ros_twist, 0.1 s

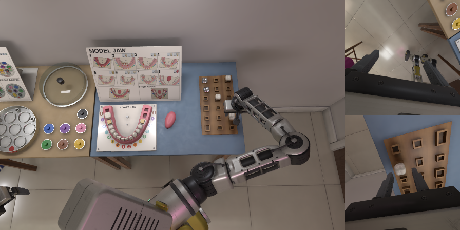R 202 -550 76, 0 0 -100, 60 80 0, 45. L 413 375 259, 0 0 -100, 0 -100 0, 110. Base. Camera 60 -99 1207, 26 -19 -95, -61 -79 -1

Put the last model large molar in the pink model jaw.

right_twist: {linear: {x: -0.004, y: -0.007, z: -0.035}, angular: {x: 0.00, y: 0.00, z: 0.00}}
right_gripper: {position: 0.046}
left_twist: {linear: {x: 0.000, y: 0.000, z: 0.000}, angular: {x: 0.00, y: 0.00, z: 0.00}}
left_gripper: {position: 0.110}
cmd_vel: {linear: {x: 0.000, y: 0.000}, angular: {z: 0.00}}
